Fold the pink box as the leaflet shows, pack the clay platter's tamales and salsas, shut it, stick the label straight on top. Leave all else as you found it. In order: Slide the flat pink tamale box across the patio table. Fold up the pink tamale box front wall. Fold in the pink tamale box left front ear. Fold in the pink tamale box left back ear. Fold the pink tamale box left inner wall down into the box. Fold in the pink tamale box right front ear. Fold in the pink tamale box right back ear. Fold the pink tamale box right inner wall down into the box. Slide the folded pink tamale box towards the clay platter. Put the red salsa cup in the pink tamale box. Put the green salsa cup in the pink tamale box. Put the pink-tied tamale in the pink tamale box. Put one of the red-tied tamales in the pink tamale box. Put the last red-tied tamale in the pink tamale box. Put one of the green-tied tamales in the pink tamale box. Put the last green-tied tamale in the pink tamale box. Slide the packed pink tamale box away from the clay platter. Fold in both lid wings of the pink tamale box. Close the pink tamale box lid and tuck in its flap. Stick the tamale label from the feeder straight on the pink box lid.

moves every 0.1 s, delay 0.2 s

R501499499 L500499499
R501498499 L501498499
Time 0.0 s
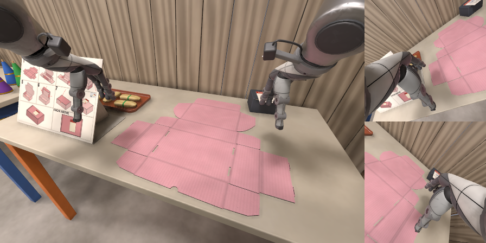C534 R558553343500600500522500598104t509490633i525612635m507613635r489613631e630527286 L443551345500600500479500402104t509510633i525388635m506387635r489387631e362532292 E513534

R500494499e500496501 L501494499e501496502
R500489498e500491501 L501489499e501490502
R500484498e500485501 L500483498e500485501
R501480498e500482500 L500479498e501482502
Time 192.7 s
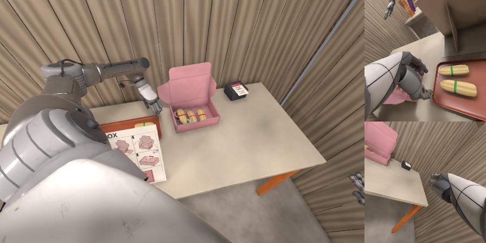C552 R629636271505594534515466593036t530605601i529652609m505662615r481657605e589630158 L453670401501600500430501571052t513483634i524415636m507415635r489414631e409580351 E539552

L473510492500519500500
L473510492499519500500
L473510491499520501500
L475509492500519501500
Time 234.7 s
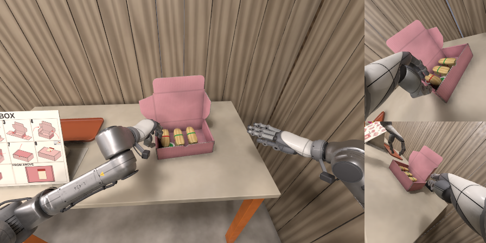C540 R580620350472591531439458567036t530605601i529652609m505662615r481657605e631620241 L467620366515593533461536415030t515472634i525426635m506426635r488426631e379613279 E498539

L480498496
L495499499500501500500
hold
hold
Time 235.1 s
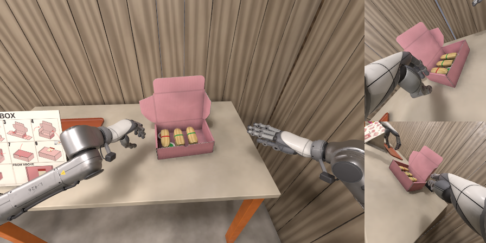C539 R580620350472591531439458567036t530605601i529652609m505662615r481657605e632620242 L454619364519593533453538420030t515472634i525426635m506426635r488426631e368605272 E498539

Lt501497500i500494501m500498501
L500499499t503482499i502472499m500487503r500493502
Lt508455491i503446490m500449501r499470503
Lt513435474i503436477m499431490r496440491
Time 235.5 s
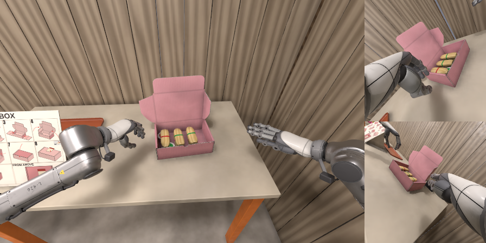C539 R580620350472591531439458568036t530605601i529652609m505662615r481657605e632620241 L454619364519593533453538420031t515471634i525422636m506425636r488426631e368605272 E498539

Lt513441467i502452474m499434478r494431475
Lt508466476i501474480m499461477r495456478
Lt503489491i500493493m499483486
Lt501497497i500501501m499493493r499494493
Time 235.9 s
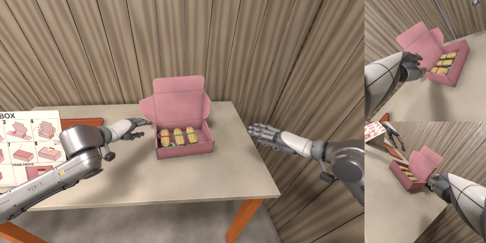C540 R580620350472591531439458568036t530605601i529652609m505662615r481657605e632620241 L454619364519593533453538420036t528403609i529353613m505349624r483356618e368605272 E498539

Lt500502501i501509508m500528517r500509507
Lt499508500i502521516m500589515r503562520
Lt498514500i502526518m501614472r507606492
Lt498513499i502519512m501581439r507594446
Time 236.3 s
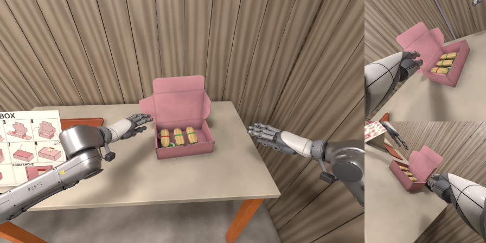C540 R580620350472591531439458568036t530605601i529652609m505662615r481657605e632620241 L454619364519593533453538420015t530399604i530359618m505376635r483368623e368605272 E498539

Lt498510499m501529443r505545434
Lt499506500i500506502
Lt500503498
Lt500501498m500499497
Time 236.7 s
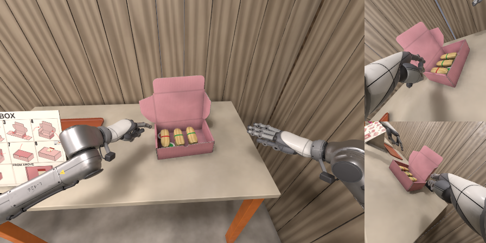C539 R580620350472591531439458568036t530605601i529652609m505662615r481657605e632620241 L454619364519593533453538420000t528412602i532378629m506457575r490460569e368605272 E498539

Rt500499501m500500499 Lt500501501m500500497
Rt499497502i501495505m500470519r501486512 Lt500501502
Rt498489505i502482515m500412515r504434526 Lm500500498
Rt497484504i503479516m501387472r507392495
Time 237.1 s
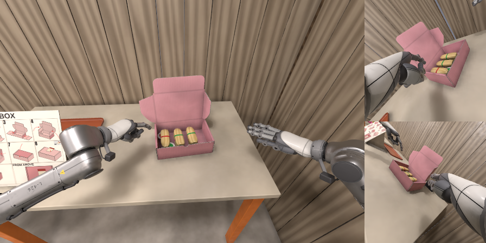C540 R580620350472591531439458568035t530604601i529651609m505660617r481656605e632620241 L454619364519593533453538420000t527414601i531381631m505457571r489459563e368605272 E498539

Rt498487499i502477513m501420433r507405448
Rt499490498i501487506m501471441r504453435
Ri500494502
Rt500498498
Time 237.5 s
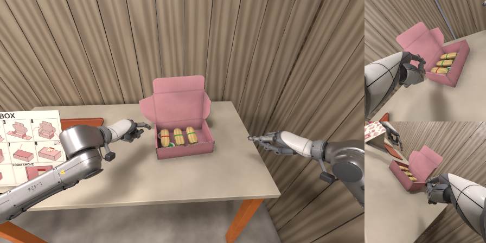C540 R580620350472591531439458568000t528590603i531621631m506543583r489541587e632620241 L454619364519593533453538420000t527414602i531381631m505456570r489459563e368605272 E498539

Rt500500497i500502498r500500497
R487500506501499501500t500499499m500500498 L493499504499501501500
R467500515502498502500t500499500 L482498513497503502500
R452501522503498502500i501503498 L474497520496504502500
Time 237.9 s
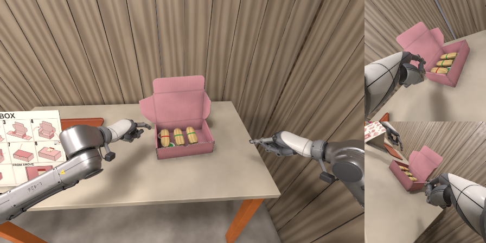C539 R579620350472591531439458567000t527586602i530615634m506543571r490540564e631621243 L454619364519593532453537420000t527414602i531381631m505456570r489459563e368604272 E498539

R447501524503498502500e469522537 L471497522496504502500
R446501523504498503500e465522536 L471497521497504503500
R447500523504498503500e463520535 L472496520497504503500
R448500523504498503500e462517534 L473496520496504503500
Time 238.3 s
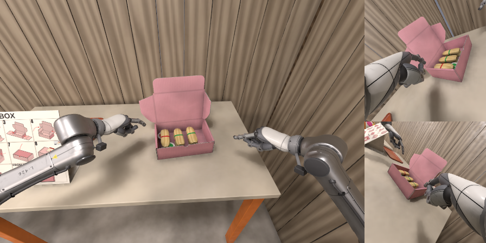C540 R560621359468589533439454564000t527585603i531614634m505543570r489540564e620629257 L444618372517595526448531421000t527414602i531381631m505456570r489459563e362591275 E498539

R448501523503498503500e461515532 L473496521496504502500
R448502523503498503500e460512530 L473497521496505503500
R448501524504498503500e459510529 L473496521497505503500
R448500524504498503500e458508528 L476496523497504503500
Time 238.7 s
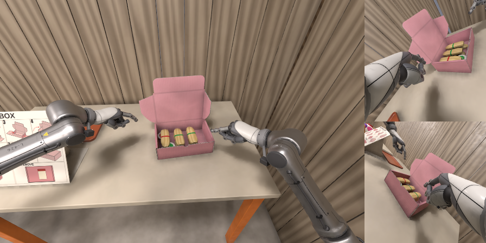C540 R538622369463586535439449560000t527585603i531614634m505543570r489540564e604634270 L433618380515597520442525423000t527414602i531381631m505456570r489459563e360579279 E498539

R449501523504498503500e457507526 L479498526497504503500
R449502523 L488499529497505502500
R448502524502501502500 L497500531498506501500
R448502523501502501500 L507500530499505501500
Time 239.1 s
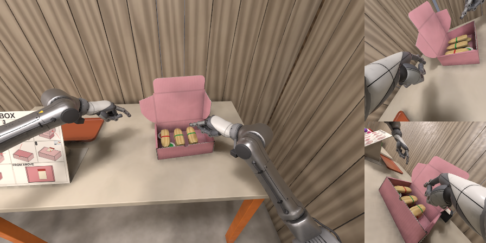C540 R514623380458583538439444556000t527585603i531614634m505543570r489540564e587637281 L422617392512598514435518427000t527414602i531381631m505456570r489459563e364573287 E498539

R448502523501503500500e458495523 L513501528500505501500
R451502524501503500500e473487528 L520501521
R458502526501503500500e482482530 L525500511501502501500
R470502527e490480529 L527499503
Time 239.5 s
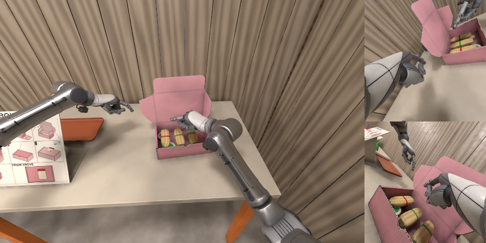C540 R495624389459583539441444557000t527585603i531614634m505543570r489540564e572634291 L426618403513598511430517431000t527414602i531381631m505456570r489459563e373575299 E498539

R484500527e495481526 L527497500
R495500521501501501500e498486518 L522498493
R500499510e498494508 L514498484
L507498477i500501501
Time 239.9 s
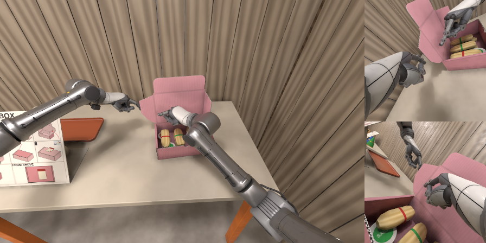C540 R484625401460582540442443558000t527585603i531614634m505543570r489540564e569627301 L437618404512599512429517432000t527414602i531381631m505456570r489459563e376576302 E498539

Ri500505497 L507498475
Ri499506497 L510498477i501500501
Ri499507496 L514498479i501500500
Ri499508495 L517498482
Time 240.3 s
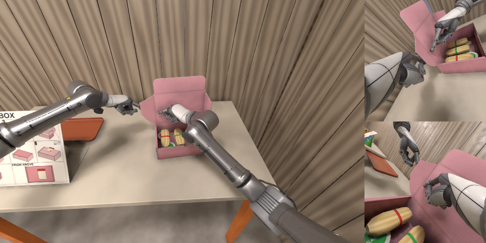C540 R484625401460582540442443558000t527585603i531612635m505543570r489540564e569627301 L439618397512598512429517432000t527414602i530382631m505456570r489459563e372576297 E498539

Ri499508494 L519498485i502499499
Ri499508494 L521498488i502500500
Ri499508494 L523498490i503500500
Ri499508495 L525499494
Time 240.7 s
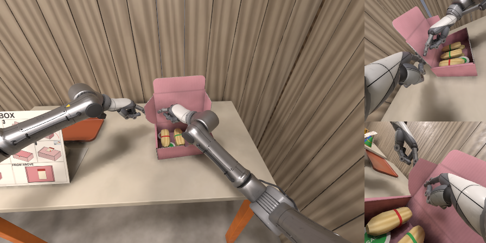C540 R484625401460582540442443558000t527585602i531616631m505543570r489540564e569627301 L446617390512599512429517431000t527414602i529382631m505456570r489459563e371578295 E498539

Ri500510495 L525499498
Ri500504499 L525499503i503498499
Ri500501501 L524499507
Ri499498502 L512499503
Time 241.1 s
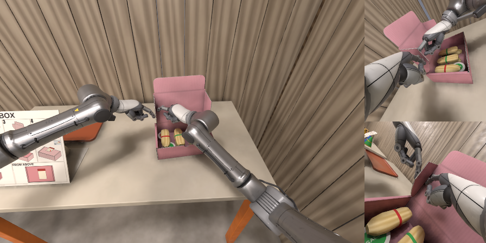C540 R484625402460582541442443558000t527585602i531624626m505543570r489540564e569627301 L455617389512598512429517431000t527414602i531383632m505456570r489459563e375580299 E498539

L493498494i502496498
Ri500497502 L478498486i502495498
Ri500497502 L472498484i501496498
Ri500496503 L471499484i500497499e480490481
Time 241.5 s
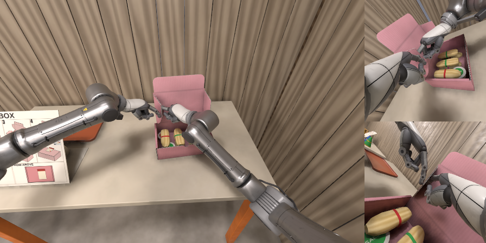C540 R484625402459582541442443558000t527585602i531623628m505543570r489540564e568627301 L456617388512599512429517432000t527414602i533382631m505456570r489459563e374580297 E498539

Ri500497502 L471498485
L478499489i499500500
L489499494i498502501
hold
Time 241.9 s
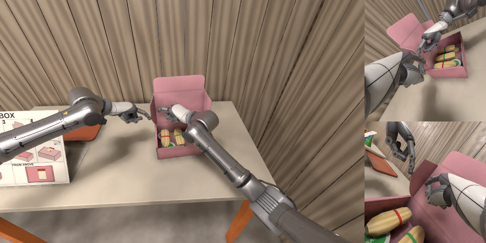C540 R484625402460582541442443558000t527585602i531619631m505543570r489540564e569627301 L444617383512598513429518432000t527414602i533379630m505456570r489459563e366576289 E498539

Li499502501
hold
hold
hold
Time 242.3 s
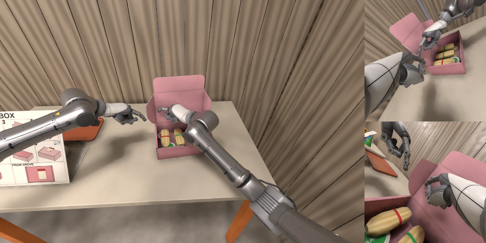C540 R484625402460582541442443558000t527585602i531619631m505543570r489540564e569627301 L443617382512598512429517432000t527414602i531381631m505456570r489459563e366576289 E498539

L502498499
R502499498
hold
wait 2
R504496496503501502500 L491489509504504495500
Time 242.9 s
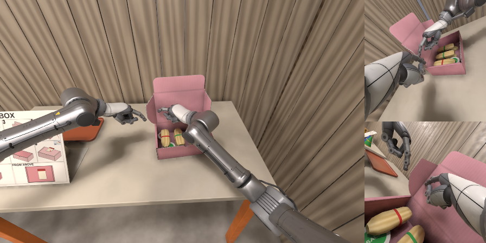C540 R484625401460582541442443558000t527585602i531619631m505543570r489540564e569627301 L443617382512598512429517432000t527414602i531381631m505456570r489459563e366576289 E498539

R507494492505501504500 L481479520507508490500
R509493489506502505500 L476473526510509487500
R509493489506502505500 L477473527510509487500
R509493490506502506500 L481471529509509488500
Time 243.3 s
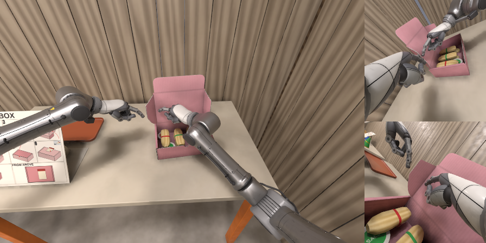C540 R486623400457579545445438556000t527585602i531619631m505543570r489540564e570631297 L438612388522596517426528439000t527414602i531381631m505456570r489459563e365574288 E498539

R509493491505502506500 L489468532508509489500
R509492492505502505500 L503467534506507492500
R508489494506502505500e504505491 L517467534504504496500
R508488495505502504500e506502495 L526467533502502499500
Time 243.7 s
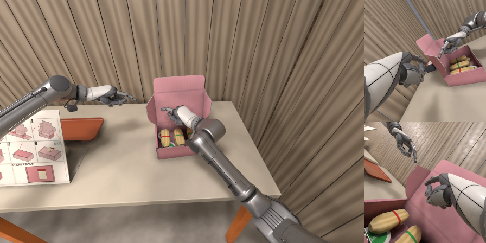C540 R489620396453571552452430553000t527585602i531619631m505543570r489540564e571635290 L432600401541588525426548453000t527414602i531381631m505456570r489459563e372576296 E498539

R507487496504502504500e506500498 L530470530501502501500
R505487497504501503500e502500499 L535478522
R504487499504501503500e499501499 L539487513500500501500
R504487499503501503500 L540496505
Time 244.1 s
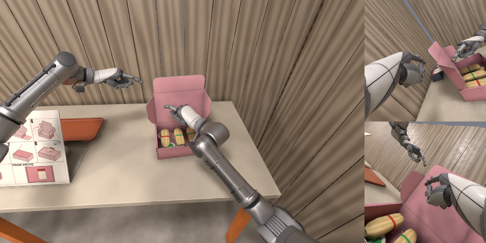C540 R492615395451564558458424549000t527585602i531619631m505543570r489540564e572636287 L444587415544586524425550457000t527414602i531381631m505456570r489459563e384570310 E498539

R504488499503501503500 L539500498
R503492499 L527501485
R501496499 L514499473
L505499466e477503482
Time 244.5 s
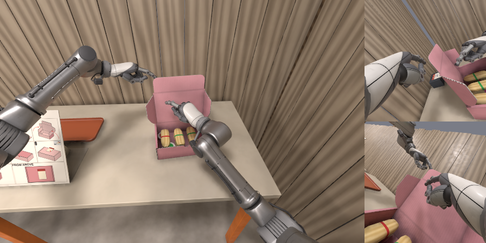C540 R493611395449561561461420546000t527585602i531619631m505543570r489540564e572637287 L458586416543587524425550457000t527414602i531381631m505456570r489459563e388571313 E498539

L505499465e478501482
L506500465e480503482
L507501467e483503484
R501501500 L506503471e486502486
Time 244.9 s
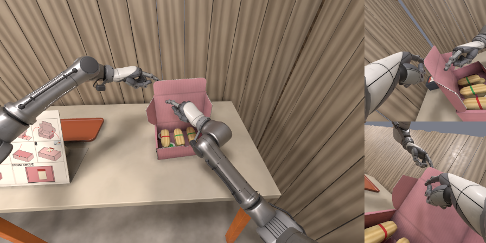C540 R493610395449560561461420546000t527585602i531619631m505543570r489540564e572637287 L461586403543587525425550457000t527414602i531381631m505456570r489459563e378572305 E498539

R501502500 L505505474
R501504500 L504510478i501500500
R501506501 L504513481
R500511503 L504516482
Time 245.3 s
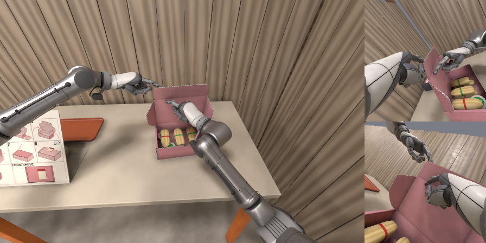C540 R493611395449560561461420546000t527585602i532618631m505543570r489540564e572637287 L463588392543587525425550456000t527414602i529380631m505456570r489459563e372572298 E498539

R500516505 L504519484i504504502
R500521506 L504522487i504506502
R501523505i497501500 L504524490500500501500i504507503
R507523494497500498500i496500501 L506522491499494502500i504508503
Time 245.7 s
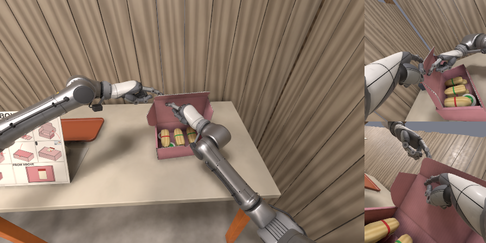C539 R493616397448559562461419545000t527585602i533618631m505543570r489540564e572638286 L464594386544586526426551456000t527414602i529376629m505456570r489459563e369576295 E498539

R515521481495500496500 L508519491499488502500i503509503
R525513468494501496500 L511514491500485501500
R531506461493502495500i501500500 L512513491500483501500i499510504
R535500459493502495500 L513513493500482502500i498509503
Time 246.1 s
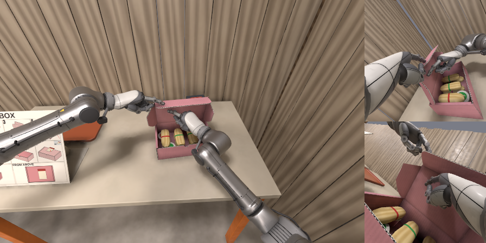C540 R496625392451564559458423548000t527585602i529619632m505543570r489540564e578640279 L466601382541586530431550448000t527414602i535379630m505456570r489459563e369584290 E498539

R537498461493502495500 L514514495500481502500i498508503
R542496470492502495500 L515514497499481502500i498506502
R547493480492502494500 L515513498499481501500i498504502
R551491492493502494500 L515512500499483502500i497503501
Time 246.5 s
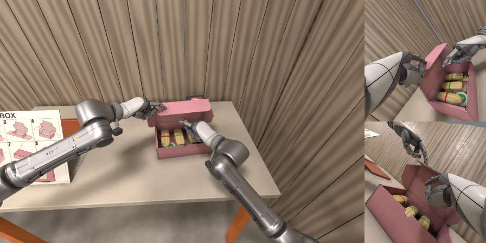C539 R511625376457572555455431556000t527585602i531619631m505543570r489540564e592641269 L470605380533586539446551433000t527414602i534385632m505456570r489459563e379604288 E498539

R553490501493502495500 L515513501499484502500i497503501
R554489505493502495500 L514513502499485502500i498503501
R553489506493502495500 L512513503499486502500i498504502
R553489506493502495500e542466503 L508512506499489502500
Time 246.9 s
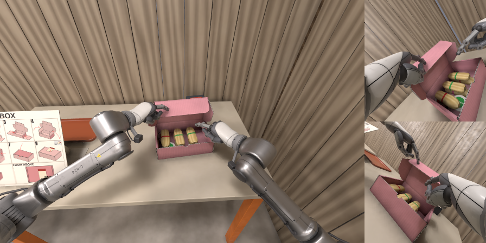C539 R535622374466581547452441565000t527585602i531619631m505543570r489540564e611631269 L476609380522586546465552422000t527414602i531382631m505456570r489459563e393618288 E498539

R551489506493503496500e537466502 L504510506
R541488509493506496500e525473506 L498500497499500502500e497495503
R530487512493509496500e511482512 L493488485498504501500i500503501e484488501
R523487514493510496500 L489481478i500503501e481488499
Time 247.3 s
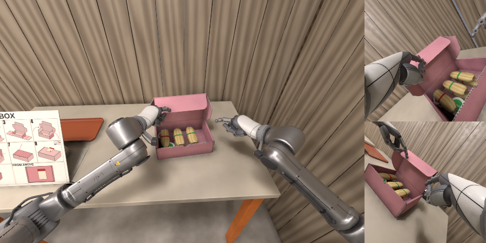C540 R553619376472587541452450572000t527585602i531619631m505543570r489540564e625618269 L477612382517586548471551419000t527414602i530382632m505456570r489459563e398621289 E498539

R522487514493511497500 L487479475
R519488516493510500500 L483480474498497501500
R514490517493509502500 L477481475497495501500i500498499
R508492517493508505500 L465487479495492502500i501496498
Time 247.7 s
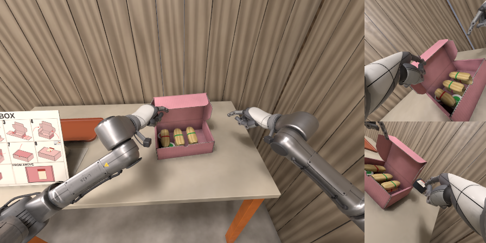C540 R564614382480591536461460583000t527585602i531619631m505543570r489540564e627613276 L474605372519586547469550420000t527414602i530385633m505456570r489459563e391617287 E498539

R501494516493506508500 L455494484493489502500
R496496516493505510500 L449499488491487501500
R493497515494504510500 L449501492491487500500
R491498513495503511500 L458503501491488495500e483492487
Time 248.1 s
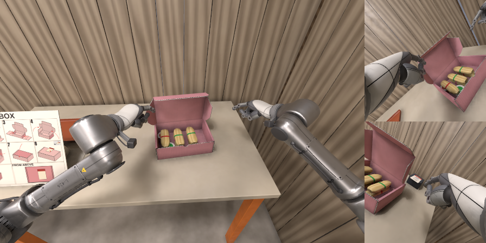C540 R567612389475593528473466590000t527585602i531619631m505543570r489540564e624611283 L459600364512590543479544413000t527414602i531382631m505456570r489459563e382614281 E498539

R490499512495502512500 L470506510492489489500
R490500512495502512500 L484508518494491485500
R490501512496501512500 L495509521496494483500
R490500512496501512500 L501508523497495483500
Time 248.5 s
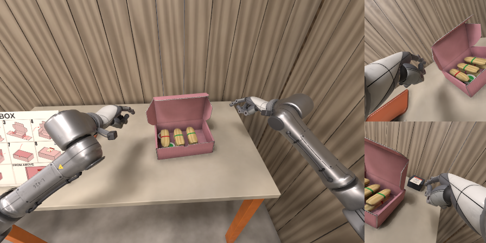C540 R563611395461590521482470594000t527585602i531619631m505543570r489540564e619612288 L444603366516593534497535406000t527414602i531382631m505456570r489459563e379614277 E498539

R489500512495502512500 L504508523498495482500
R489500512495502512500 L505509523499495482500
R489500512496502512500 L505510523499496481500
R489501511496502512500 L505510524499496482500
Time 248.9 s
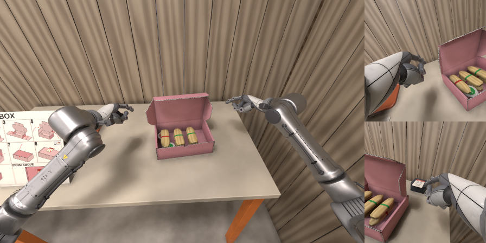C540 R557612400446583515489475596000t527585602i531619631m505543570r489540564e614613292 L445606375537588531512529405000t527414602i531382631m505456570r489459563e385620277 E498539

R488501511496502512500 L506510524499495482500
R489500512495502512500 L506509523499495481500
R490500511496501511500 L506509521499496482500
R493500506497501507500 L504506513500497489500
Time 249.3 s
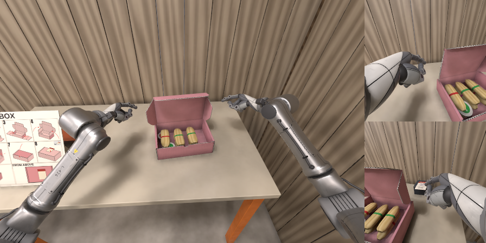C540 R552612405433573512495480598000t527585602i531619631m505543570r489540564e609615296 L448610385557576532525522406000t527414602i531382631m505456570r489459563e394626277 E498539

hold
hold
L500498499500500500500
hold
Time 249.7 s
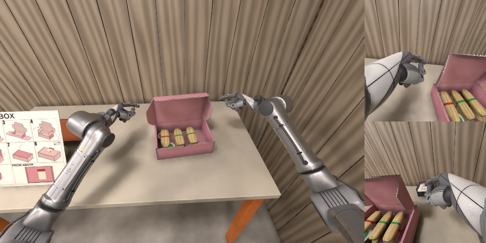C540 R550612407427568509497483599000t527585602i531619631m505543570r489540564e607615297 L450612390565568534530517406000t527414602i531382631m505456570r489459563e398629277 E498539

R500500500
hold
hold
hold
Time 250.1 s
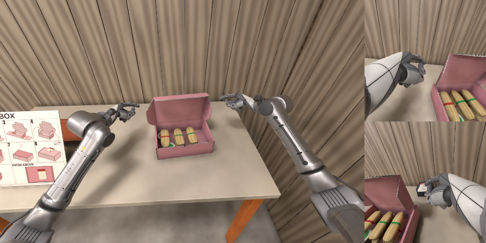C540 R550612407427568510497483599000t527585602i531619631m505543570r489540564e607615297 L450612390565568533530517406000t527414602i531382631m505456570r489459563e398628278 E498539

L499498499
hold
hold
hold
R487499497 L513499501
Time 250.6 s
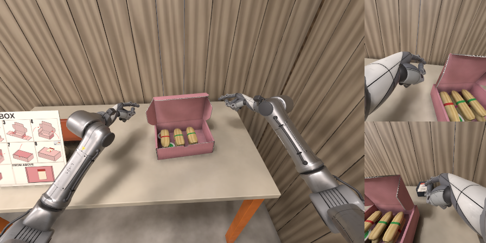C540 R550612407427568510497483599000t527585602i531619631m505543570r489540564e607615297 L450612390565568533530517406000t527414602i531382631m505456570r489459563e398628278 E498539

R473499495 L526499504
R466499495 L533500506
R468499495 L531500506
R472499494 L526499503
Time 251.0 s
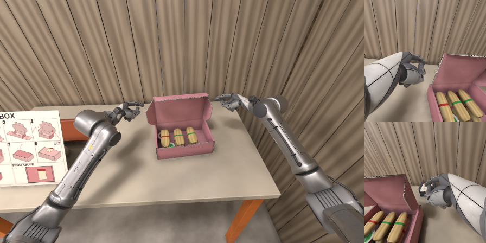C540 R541612406427568510497483599000t527585602i531619631m505543570r489540564e602617298 L458612392565568533530517406000t527414602i531382631m505456570r489459563e404629281 E498539

R477499494 L521499500
R482498494 L518499499
R485499494 L516499499
R487500493501500500500 L514500497501500500500
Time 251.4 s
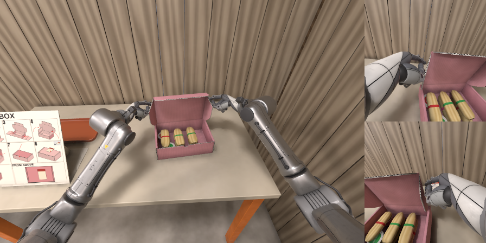C540 R531612404427568510497483599000t527585602i531619631m505543570r489540564e597620299 L468612393565568533530517406000t527414602i531382631m505456570r489459563e411630284 E498539

R488501491502500500500 L512501495502500500500e506504499
R493502487504500500500i501501499 L509503489504500501500e503507491
R497504483506499501500i502498500 L506504484506500501500t500501501
R500506481508499501500 L505506482508501501500i500502501
